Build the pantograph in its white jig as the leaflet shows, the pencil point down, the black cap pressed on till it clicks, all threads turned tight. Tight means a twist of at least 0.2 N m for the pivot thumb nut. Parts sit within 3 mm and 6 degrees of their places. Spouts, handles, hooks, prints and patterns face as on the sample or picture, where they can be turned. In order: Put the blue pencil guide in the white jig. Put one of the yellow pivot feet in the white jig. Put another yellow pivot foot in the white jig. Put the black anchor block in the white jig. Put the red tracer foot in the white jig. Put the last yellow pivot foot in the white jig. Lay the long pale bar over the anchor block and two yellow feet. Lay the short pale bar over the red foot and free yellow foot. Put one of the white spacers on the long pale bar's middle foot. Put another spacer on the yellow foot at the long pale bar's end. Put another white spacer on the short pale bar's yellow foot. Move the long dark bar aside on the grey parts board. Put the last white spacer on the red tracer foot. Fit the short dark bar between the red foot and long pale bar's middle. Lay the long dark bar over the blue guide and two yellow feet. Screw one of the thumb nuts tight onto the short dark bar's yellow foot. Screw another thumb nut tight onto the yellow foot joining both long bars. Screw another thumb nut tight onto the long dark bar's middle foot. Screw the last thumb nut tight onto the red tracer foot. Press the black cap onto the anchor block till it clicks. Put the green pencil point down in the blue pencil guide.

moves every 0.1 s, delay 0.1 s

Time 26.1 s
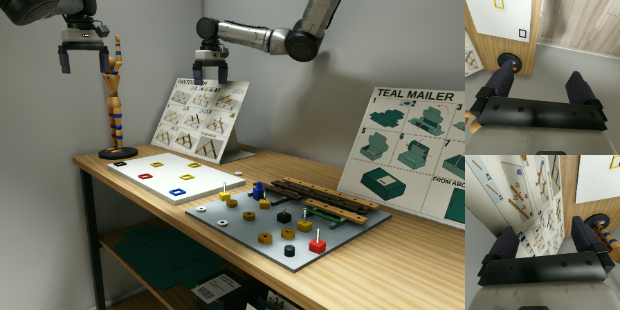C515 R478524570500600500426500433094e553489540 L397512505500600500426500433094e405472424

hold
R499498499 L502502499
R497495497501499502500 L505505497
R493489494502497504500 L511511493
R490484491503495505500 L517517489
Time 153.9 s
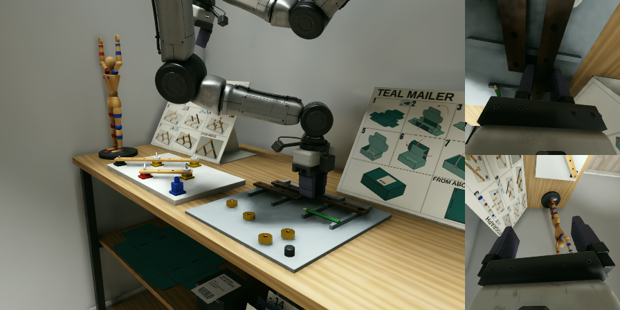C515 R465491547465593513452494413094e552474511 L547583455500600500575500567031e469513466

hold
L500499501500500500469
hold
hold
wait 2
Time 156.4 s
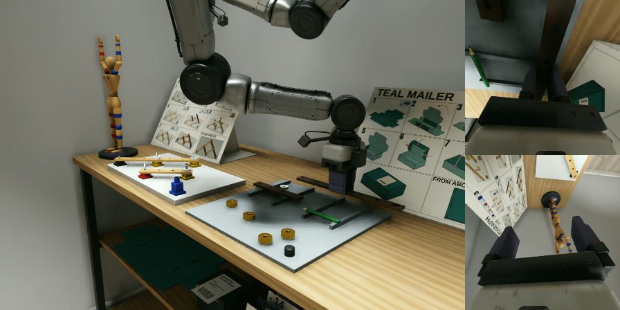C515 R465491547465593513452494413094e552474511 L563578450500600500575500567024e484513463

L500507499
L500508500
L500508500
L500507500
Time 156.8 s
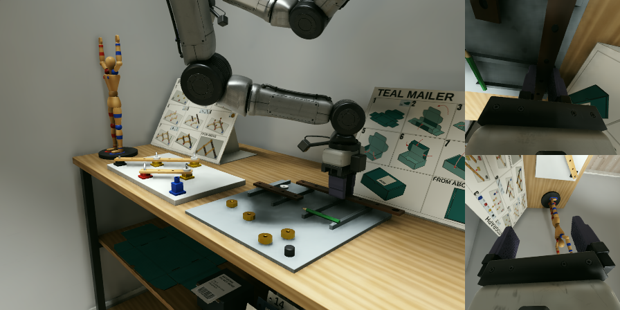C515 R465491547465593513452494413094e552474511 L563581449500600500574500567024e485514462

L500505499
hold
L500501500
hold
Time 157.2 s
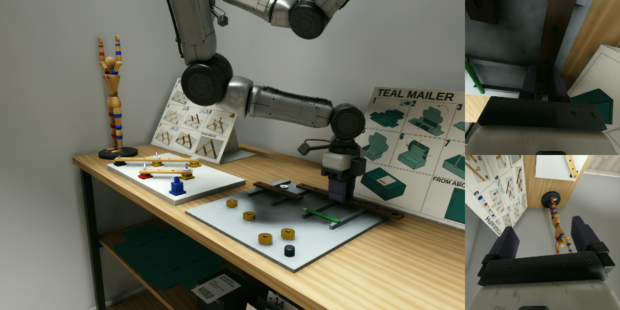C515 R465491547465593513452494413094e552474511 L563583449500600500574500567024e485514461

hold
L500500500500500500510
hold
hold
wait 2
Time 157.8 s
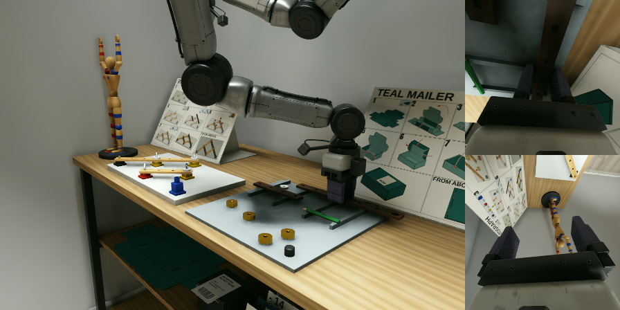C515 R465491547465593513452494413094e552474511 L563583449500600500574500567034e485514461

hold
L500497500
L500494501
L497491504
L492488508
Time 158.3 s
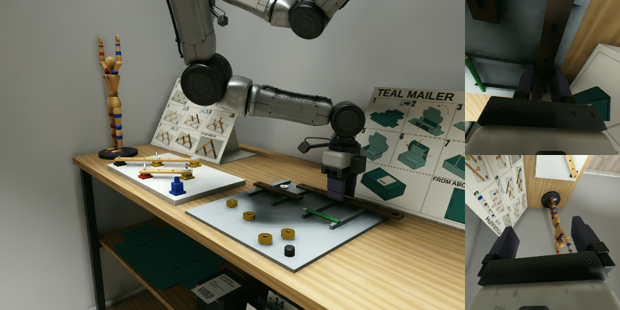C515 R465491547465593513452494413094e552474511 L563581449500600500574500567034e485514462

L484486514
L477486521
L468489529
L463492535
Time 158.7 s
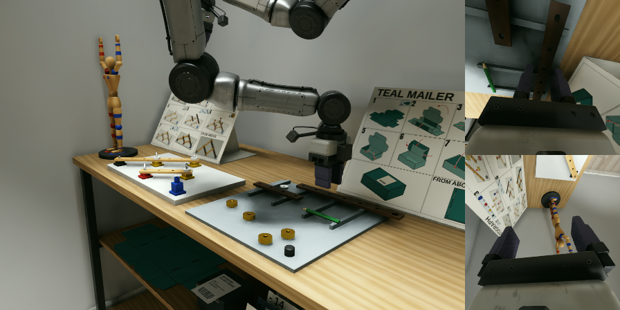C515 R465491547465593513452494413094e552474511 L555575456500600500574500567034e477513466

L463497535
L467500531500501500500
L474502524
L481503518
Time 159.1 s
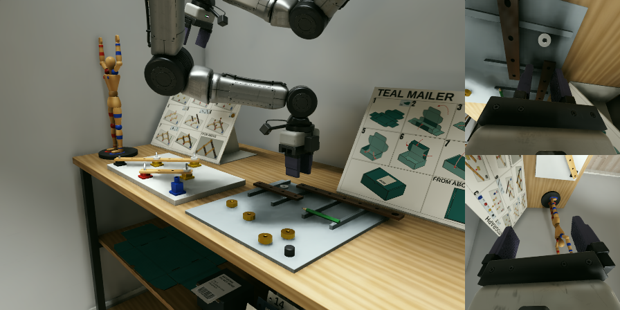C515 R465491547465593513452494413094e552474511 L539574470500600500575500567034e461509474

L490503510
L496503504
L499503501
hold
